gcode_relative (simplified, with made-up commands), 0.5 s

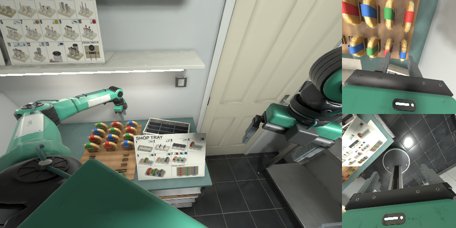R 403 -131 525, 0 0 -100, 0 -100 0, 110. L 546 647 189, -1 2 -100, 89 45 0, 44. Base. Head 26 43. Camera 130 39 809, 66 32 -68, 44 -90 0

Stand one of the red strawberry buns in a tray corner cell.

T2 G91 G1 X-29.9 Y85.7 Z-30.3 A-1.4 B-0.6 C2.9 S44.4
